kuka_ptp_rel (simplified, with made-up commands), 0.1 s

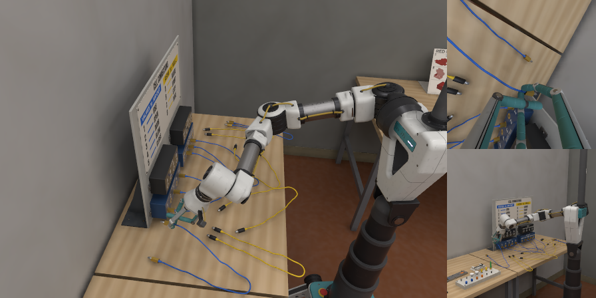R joints 77 11 -91 79 47 -84 92, 748 9 127, 48 -17 -86, 81 -30 50, 24, tips 0 41 169, 7 2 198, -7 2 198. Torso joints 450. Base. Camera 662 789 1052, -7 -79 -61, -100 7 3

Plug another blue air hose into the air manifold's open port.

PTP_REL {A1 1.55, A2 2.08, A3 0.96, A4 3.01, A5 1.51, A6 -1.43, A7 -0.78}
GRIP(44.8)
